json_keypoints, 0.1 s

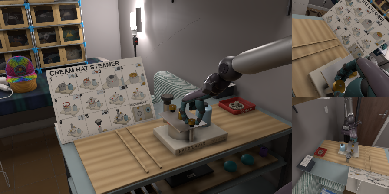R 473 128 126, -1 1 -100, 93 37 -1, 20, tips 11 30 124, 24 62 125, 7 67 126, -10 43 56, -22 42 51. Base. Camera -161 690 586, 79 -47 -40, -52 -86 -2
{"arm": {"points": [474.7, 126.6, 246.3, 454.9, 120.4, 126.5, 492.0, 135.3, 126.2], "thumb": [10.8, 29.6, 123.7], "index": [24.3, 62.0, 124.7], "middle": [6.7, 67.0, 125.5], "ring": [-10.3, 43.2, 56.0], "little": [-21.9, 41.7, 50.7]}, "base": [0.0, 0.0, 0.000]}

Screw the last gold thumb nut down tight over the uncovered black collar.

{"arm": {"points": [475.0, 126.2, 245.9, 462.0, 122.8, 126.0, 485.0, 131.9, 125.8], "thumb": [21.8, 48.6, 118.7], "index": [22.3, 56.0, 122.7], "middle": [5.7, 53.0, 120.5], "ring": [-10.6, 42.7, 55.6], "little": [-21.5, 41.6, 50.6]}, "base": [-0.2, 0.1, 0.000]}
